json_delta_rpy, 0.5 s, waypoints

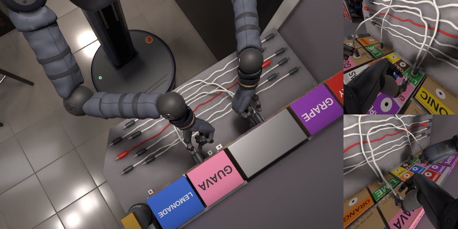R 633 -120 201, 64 -45 -63, 11 86 -50, 10, tips 16 29 124, 16 64 125, 7 44 72, -10 40 64, -21 39 58. L 665 122 139, 74 26 -62, 11 86 50, 10, tips 15 -30 124, 16 -65 125, 7 -44 73, -10 -40 64, -22 -40 57. Camera 637 -229 1117, -15 13 -98, 64 76 0

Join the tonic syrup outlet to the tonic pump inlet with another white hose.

{"right": {"position": {"x": -112.6, "y": -47.5, "z": 27.7}, "rotation": {"roll": -5.9, "pitch": -3.8, "yaw": -15.7}, "grip": 0.16, "thumb": {"thumb_x": -1.5, "thumb_y": -3.0, "thumb_z": 0.2}, "index": {"index_x": -0.5, "index_y": 2.5, "index_z": 0.1}, "middle": {"middle_x": 0.0, "middle_y": 0.0, "middle_z": 2.0}, "ring": {"ring_x": 0.0, "ring_y": 0.0, "ring_z": 2.0}, "little": {"little_x": 0.3, "little_y": 0.1, "little_z": 0.9}}, "left": {"position": {"x": -63.4, "y": 58.1, "z": 30.3}, "rotation": {"roll": -13.4, "pitch": -2.1, "yaw": 16.1}, "grip": 0.15, "thumb": {"thumb_x": -0.6, "thumb_y": 2.9, "thumb_z": 0.5}, "index": {"index_x": -1.0, "index_y": -3.0, "index_z": 1.0}, "middle": {"middle_x": 0.0, "middle_y": 0.0, "middle_z": 2.0}, "ring": {"ring_x": 0.0, "ring_y": 0.0, "ring_z": 2.0}, "little": {"little_x": 0.3, "little_y": 1.3, "little_z": 2.9}}}
